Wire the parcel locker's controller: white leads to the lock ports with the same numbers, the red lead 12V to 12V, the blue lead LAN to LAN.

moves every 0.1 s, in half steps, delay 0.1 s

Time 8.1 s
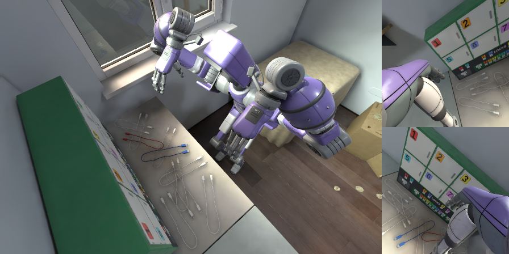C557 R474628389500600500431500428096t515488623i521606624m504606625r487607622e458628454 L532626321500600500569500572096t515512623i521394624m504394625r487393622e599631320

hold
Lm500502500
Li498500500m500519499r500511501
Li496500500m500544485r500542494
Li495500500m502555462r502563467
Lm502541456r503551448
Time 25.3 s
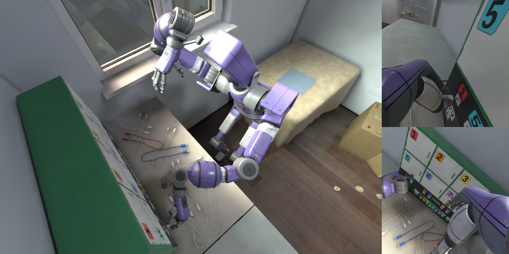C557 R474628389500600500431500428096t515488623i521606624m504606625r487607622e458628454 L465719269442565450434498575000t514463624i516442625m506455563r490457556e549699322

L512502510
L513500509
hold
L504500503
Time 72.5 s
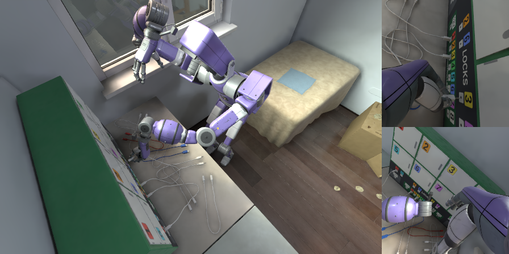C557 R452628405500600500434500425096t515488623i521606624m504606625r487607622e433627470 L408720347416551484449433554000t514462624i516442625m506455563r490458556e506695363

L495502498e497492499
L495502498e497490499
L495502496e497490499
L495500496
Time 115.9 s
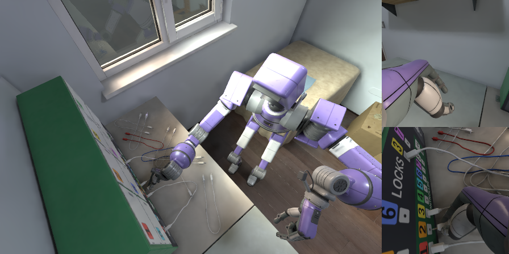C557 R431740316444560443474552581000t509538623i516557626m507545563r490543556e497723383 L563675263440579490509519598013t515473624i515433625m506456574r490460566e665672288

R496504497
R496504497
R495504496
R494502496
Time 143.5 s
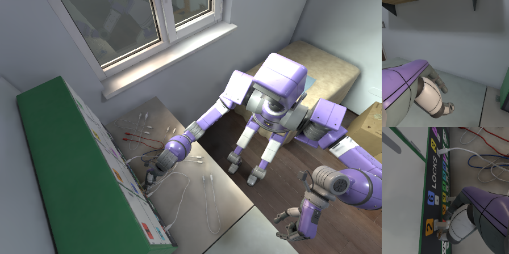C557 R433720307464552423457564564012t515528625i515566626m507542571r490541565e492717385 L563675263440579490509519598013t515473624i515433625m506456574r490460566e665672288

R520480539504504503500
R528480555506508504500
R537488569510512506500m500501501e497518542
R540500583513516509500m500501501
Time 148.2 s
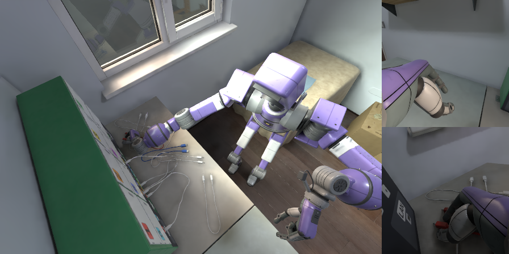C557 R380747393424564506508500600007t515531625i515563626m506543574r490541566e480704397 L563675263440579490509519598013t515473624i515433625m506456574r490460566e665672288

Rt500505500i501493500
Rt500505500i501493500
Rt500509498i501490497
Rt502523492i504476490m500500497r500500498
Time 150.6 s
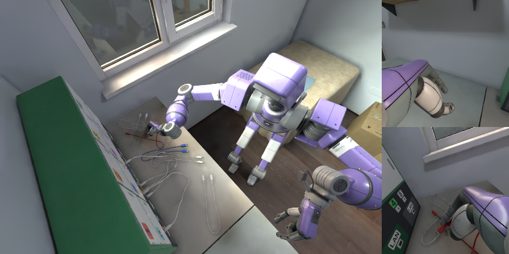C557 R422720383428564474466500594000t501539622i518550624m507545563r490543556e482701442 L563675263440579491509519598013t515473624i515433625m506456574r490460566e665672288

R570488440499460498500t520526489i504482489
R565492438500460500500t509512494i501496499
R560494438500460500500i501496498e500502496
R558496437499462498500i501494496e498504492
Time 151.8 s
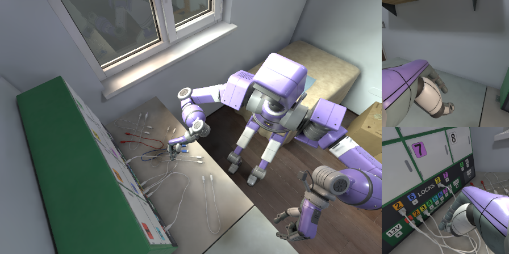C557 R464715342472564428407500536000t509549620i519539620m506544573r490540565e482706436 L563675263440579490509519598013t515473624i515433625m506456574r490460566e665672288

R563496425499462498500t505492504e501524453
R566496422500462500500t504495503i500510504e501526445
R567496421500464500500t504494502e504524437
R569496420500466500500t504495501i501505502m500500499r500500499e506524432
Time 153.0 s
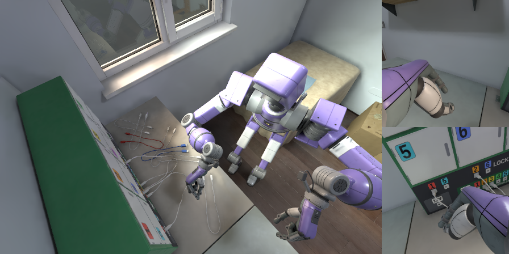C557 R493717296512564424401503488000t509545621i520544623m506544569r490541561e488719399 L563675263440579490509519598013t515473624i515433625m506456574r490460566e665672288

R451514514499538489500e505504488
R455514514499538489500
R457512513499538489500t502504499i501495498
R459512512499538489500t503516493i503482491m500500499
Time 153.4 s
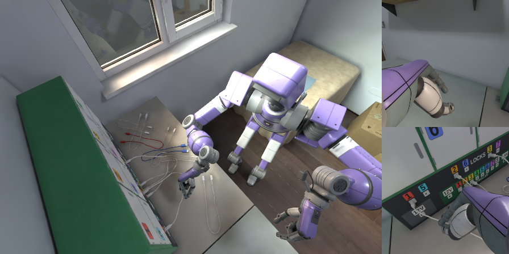C557 R481720299496564423402512515000t511542622i521549625m506544569r490541560e489720397 L563675263440579490509519598013t515473624i515433625m506456574r490460566e665672288

R460512509497538490500t505527486i505473483m500500498r500501498
R462512508497536490500t504518491i505482490m500500497r500501497
R461514507497536490500t504505498i503500500m500500497
R458516506495538491500t503492504i502513507m500500497r500501497e508498476
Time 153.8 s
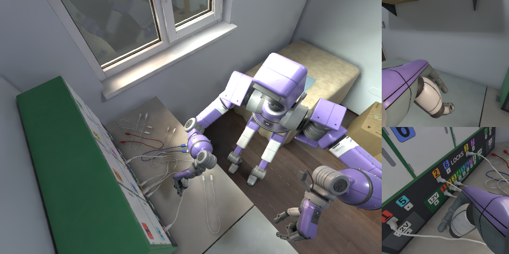C557 R471723302478563426412521543000t509553616i520533617m506544567r490542558e493722391 L563675263440579490509519598013t515473624i515433625m506456574r490460566e665672288

R457518504494538492500t502488506i502516507m500500497
R457522504494536492500r500501500
R455526500494536492500m500500501r500499502
R449530497494538492500i500502501m500500503r500499503
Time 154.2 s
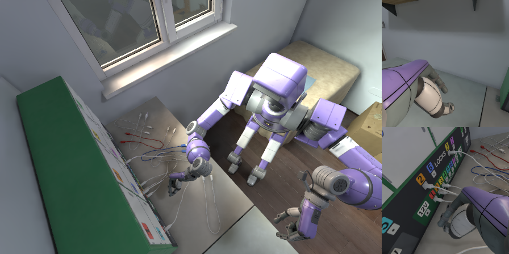C557 R462726302465562430426528562000t510545621i522547624m506544563r490543556e494722387 L563675263440579490509519598013t515473624i515433625m506456574r490460566e665672288

R448536490494534492500t502510496i502489495m500500504r500499503
R451542482495526496500t504523490i503477488m500500502r500500501
R457542481496516497500t506527486i502475485m500500499r500500499
R469532482t505516492i503487493m500500497r500501497
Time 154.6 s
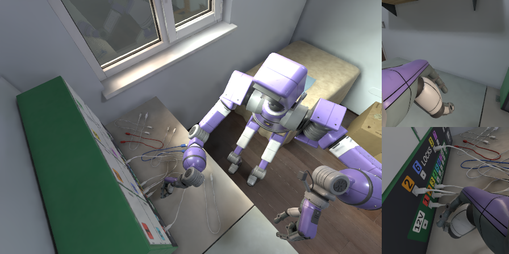C557 R450735300451562438446534577000t510553618i520538619m506544567r490542559e498721379 L563675263440579490509519598013t515473624i515433625m506456574r490460566e665672288

R482520487t505505499i504496498m500500497
R493508495t504496503i503505502m500500497r500501498
Rt503489506i502512504r500501498
Rt503490505i502512504m500500498r500500499
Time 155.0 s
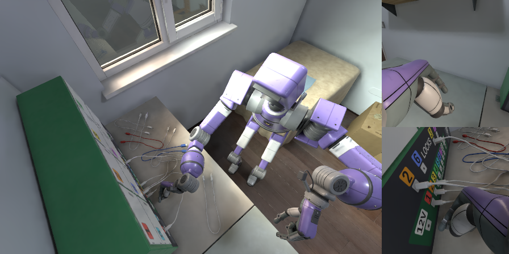C557 R446739298451562438447535577000t509552619i520538619m506545564r490543556e499721377 L563675263440579490509519598013t515473624i515433625m506456574r490460566e665672288

Rm500500501r500499502
R505496504t502493503i501505502m500499502e494498505
R511488512t502488503i500510503m500499505r500499505e492500511
R519476524500498500500t502484503i500517503m500500506r500498507e490504521
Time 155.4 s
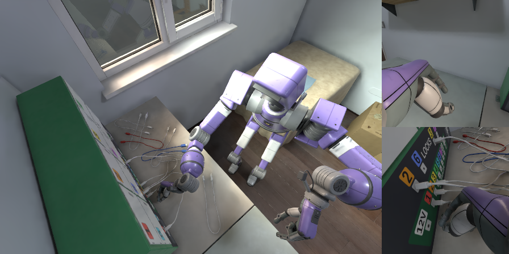C557 R447738299451561438447535577000t510543623i522548623m506544565r490542558e498721379 L563675263440579491509519598013t515473624i515433625m506456574r490460566e665672288

R526464534500494500500t502485501i498518501m500501507r500498507
R531450547500486500500t501491500i497512500m500500506r500499505
R533436557498478501500t501496499i497505500m500499504
R524434569499472503500t501499500e466498578
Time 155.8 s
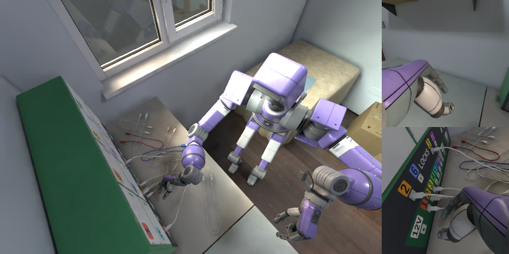C557 R452731305454561436443535574012t512528625i520566624m506544572r490540565e496722385 L563675263440579491509519598013t515473624i515433625m506456574r490460566e665672288

R509438580501468502500i498500501e460490594
R485452590500468500500t502501500e463486608
R463470591500474500500i498499500e470484614
R450484588501488502500e479480605
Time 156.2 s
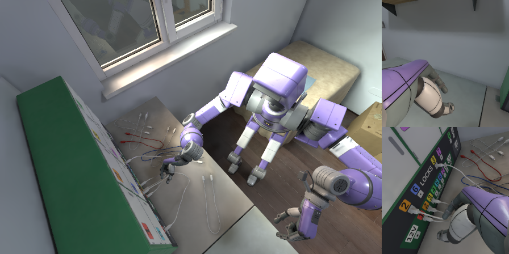C557 R453718324470560426427535559013t514527625i517567625m506543574r490540566e487720410 L563675263440579491509519598013t515473624i515433625m506456574r490460566e665672288

R444492584503502505500
R440496584505514506500i499499500
R439500583507520505500
R439500583508524507500e497478551
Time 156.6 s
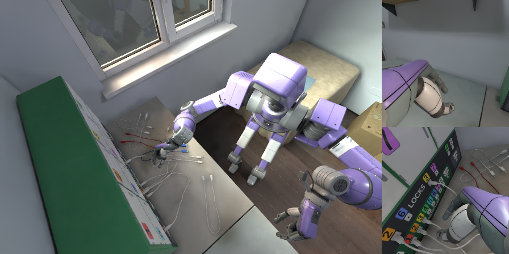C557 R443717339467561428426531560012t514528625i516566625m506543574r490540566e485717423 L563675263440579491509519598013t515473624i515433625m506456574r490460566e665672288

R441500582509528509500e497476547
R441500582509530509500e498478539
R441502579511530508500e498482530
R439500578511530508500e497482526
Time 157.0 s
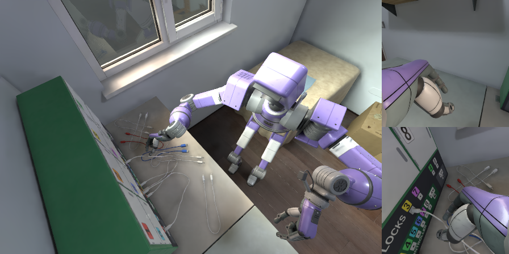C557 R428717359449563441440523576012t514528625i515566625m506543574r490540566e485712435 L563675263440579491509519598013t515473624i515433625m506456574r490460566e665672288

R441500577511530508500e497482520
R439502578513530507500e497482515
R438506576512530505500e496486509
R432514573512530505500e495490498
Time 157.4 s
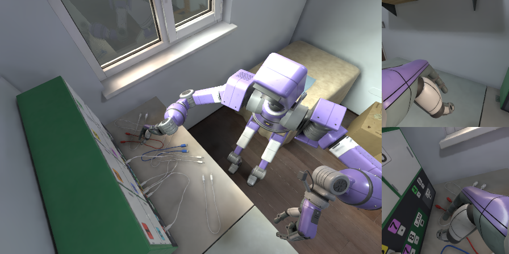C557 R414717377435564459456513589012t514528625i515566625m506543574r490540566e484708438 L563675263440579490509519598013t515473624i515433625m506456574r490460566e665672288

R426526562512528505500e493498486
R426540544511526504500e492508466
R426556526510524502500e492516445
R435564508508518503500
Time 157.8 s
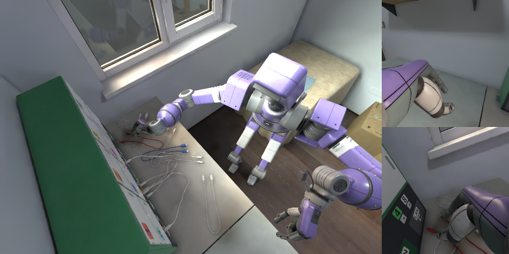C557 R398724389427565478475505597012t514528625i515566625m506543574r490540566e482709432 L563675263440579490509519598013t515473624i515433625m506456574r490460566e665672288

R449566501508514503500
R470558498505508502500
R485544497
R495528498
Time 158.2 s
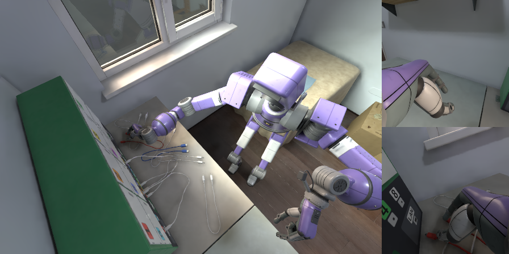C557 R389736391425565488484500599012t514528625i515566625m506543574r490540566e483713423 L563675263440579490509519598013t515473624i515433625m506456574r490460566e665672288

R499514498
hold
hold
hold
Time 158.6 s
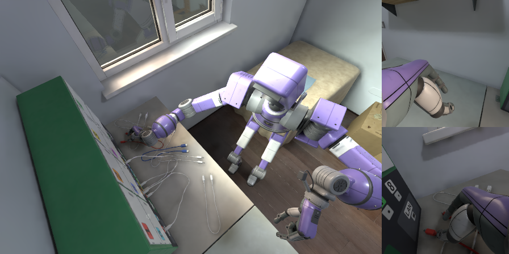C557 R388739390425564488484500599012t514528625i515566625m506543574r490540566e483713422 L563675263440579490509519598013t515473624i515433625m506456574r490460566e665672288

R487504496500504500500
R472508494500508500500
R458516492500512500500
R454524490498512501500
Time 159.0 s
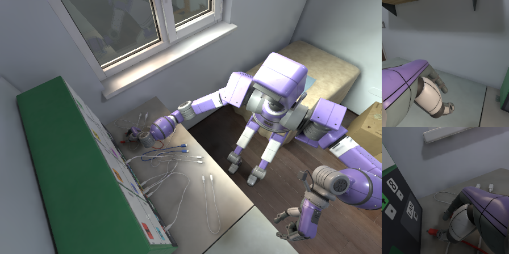C557 R383740390424564491489500599012t514528625i515566625m506543574r490540566e482712414 L563675263440579490509519598013t515473624i515433625m506456574r490460566e665672288

R464528491
R479526495500502500500
R490522498
R497518499
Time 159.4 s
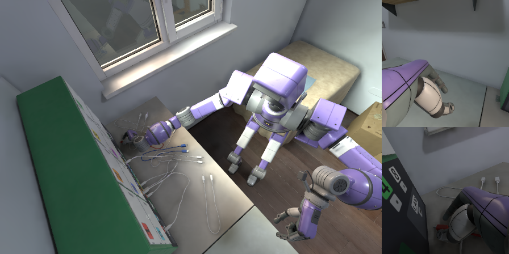C557 R378746388424564493492500600012t514528625i515566625m506543574r490540566e481709403 L563675263440579490509519598013t515473624i515433625m506456574r490460566e665672288

R500510500
hold
R500502500
hold
hold
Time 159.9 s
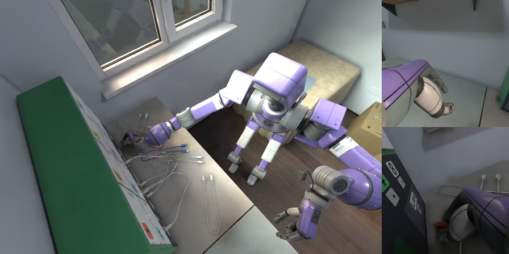C557 R378747388424564493492500600012t515528625i515566625m506543574r490540566e481709402 L563675263440579490509519598013t515473624i515433625m506456574r490460566e665672288

Rt501504499i500498500
Rt501506499i500496500
Rt500506500
Ri500496500
Rt500503500i500496500
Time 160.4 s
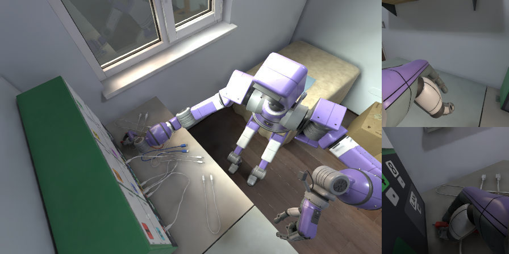C557 R378747388424564493492500600004t515534624i516562625m506543574r490540566e481709402 L563675263440579490509519598013t515473624i515433625m506456574r490460566e665672288

Rt500504500i500496500
Rt500505500i500495500
Rt501507498i501493498
Rt502520492i504480492m500500498r500500498
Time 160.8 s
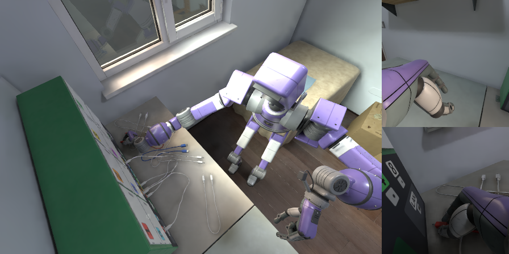C557 R378747388424564493492500600001t515535625i515560626m506543574r490540566e481709402 L563675263440579490509519598013t515473624i515433625m506456574r490460566e665672288

Rt504532485i506469484m500500497r500500497
Rt504535483i506467482m500500497
Rm500500497r500500497
Rm500500497r500500497
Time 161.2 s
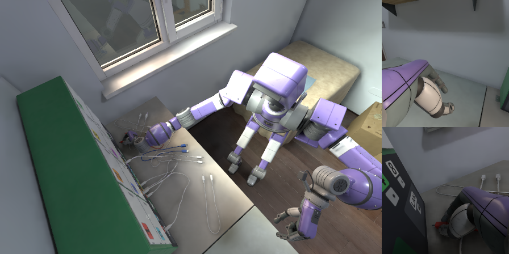C557 R378747388424564493492500600000t514538624i517558625m506544570r490540563e481709402 L563675263440579490509519598013t515473624i515433625m506456574r490460566e665672288

Rm500500497
Rm500500497r500500497
R502498499
R509490500m500500497r500501497
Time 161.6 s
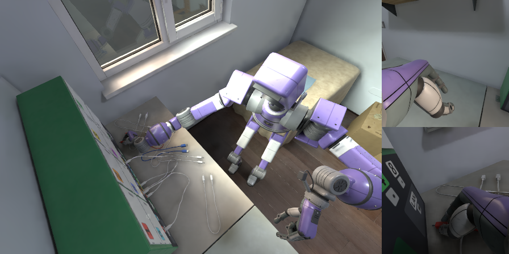C557 R378747388424564493492500600000t514538624i516558625m506544567r490541559e481709402 L563675263440579490509519598013t515473624i515433625m506456574r490460566e665672288

R520478503
R536464504m500500497r500501498
R550452501500496500500e504514574
R567444500500490500500
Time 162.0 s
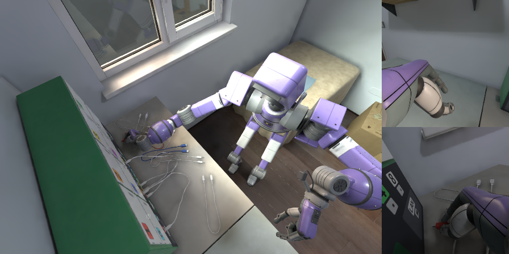C557 R383742389424564493491501600000t512538624i517558625m507544564r490542557e482712409 L563675263440579491509519598013t515473624i515433625m506456574r490460566e665672288

R576446500500486500500t508533484i506467483m500501499r500502499
R554464500500488500500
R521486501
R502498499
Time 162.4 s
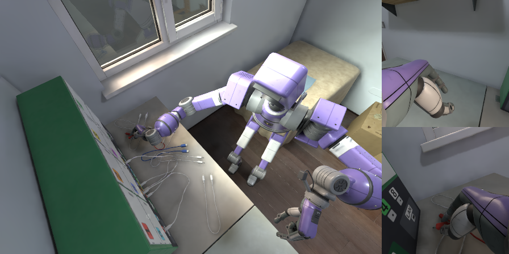C557 R396732389424564487483500599000t511538624i516558626m507545563r490544555e483713426 L563675263440579490509519598013t515473624i515433625m506456574r490460566e665672288

hold
R506496499
R538478499500492500500t510533484
R572458497500482500500
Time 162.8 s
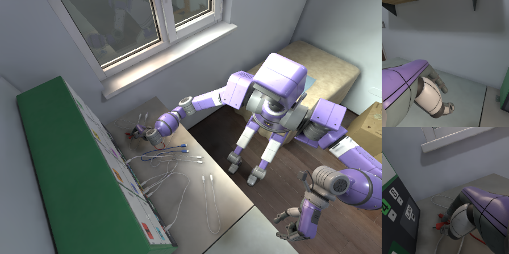C557 R397732388424564486483501599000t511538624i516558626m507545563r490544555e483713426 L563675263440579490509519598013t515473624i515433625m506456574r490460566e665672288

R592450491500474500500e509476576
R594452482500472500500e508472565
R592458469502470499500e508478547
R589466459501468497500e505482531
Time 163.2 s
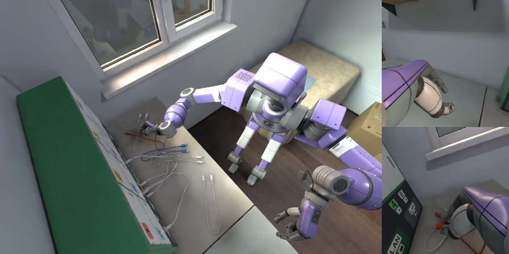C557 R416722385428564473465500594000t511538624i516558626m507545563r490544555e485709440 L563675263440579490509519598013t515473624i515433625m506456574r490460566e665672288

R586472448499466498500
R584474440500464500500
R579480431500462500500t511533484i506468483
R575484426500462500500e495508480
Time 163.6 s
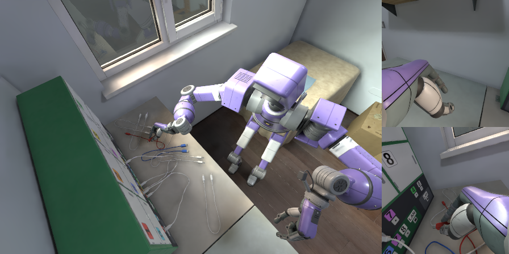C557 R434716373437564456443500582000t511538624i516558626m507545563r490544555e486707444 L563675263440579490509519598013t515473624i515433625m506456574r490460566e665672288

R573484423500462500500e493510472
R569486424499462498500e494514467
R568486423499462498500e496518462
R570488422500462500500e496518457
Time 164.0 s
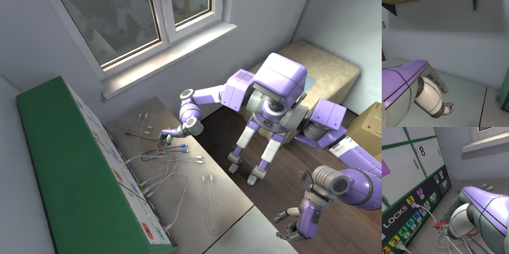C557 R452712355453564439421500561000t514537624i516558626m507545563r490544555e485711436 L563675263440579490509519598013t515473624i515433625m506456574r490460566e665672288

R570486422500462500500e496518453
R570488422500462500500e498520447
R568488423497464499500e500520442
R568486423497466499500t505534483e500518437
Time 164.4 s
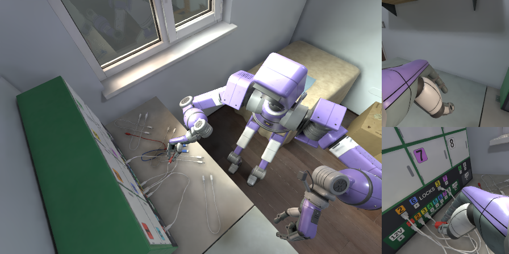C557 R466710340469564430409500541000t516537624i516558626m507545563r490544555e484714428 L563675263440579490509519598013t515473624i515433625m506456574r490460566e665672288

R568486423500468500500e503514431
R569486420500468500500e506512428
R569486420500470500500e508512424
R570488422500474500500e512510422
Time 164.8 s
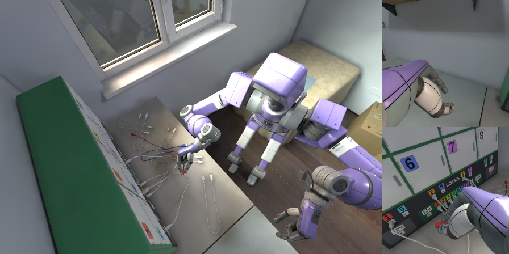C557 R483707321488564424401500516000t515537624i516558626m507545563r490544555e486718409 L563675263440579490509519598013t515473624i515433625m506456574r490460566e665672288

R567488421498476501500e517506419
R564490418497478499500e520502420
R543502417499484498500e520502434
R513516424e519502450
